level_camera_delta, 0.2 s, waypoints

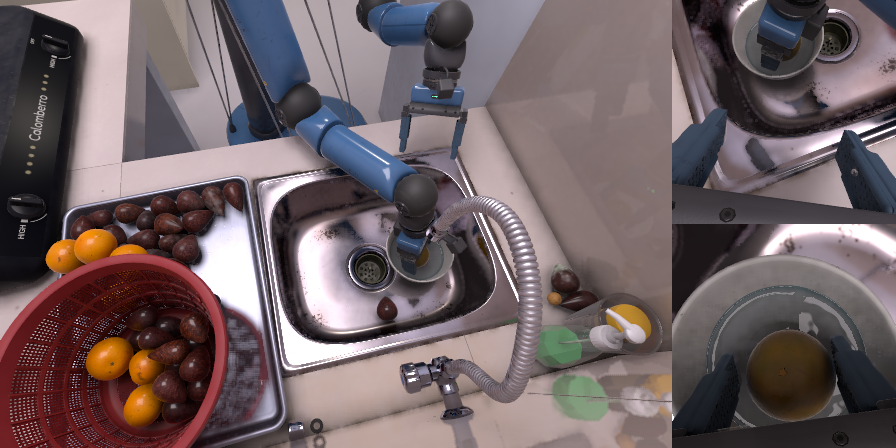R 208 723 264, 24 96 -13, -49 0 -87, 76. L 209 567 441, 0 83 -56, -94 19 30, 94. Camera 1332, 3 91 42, 100 -3 0

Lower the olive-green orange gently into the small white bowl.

R500500500500500500505 L500500500
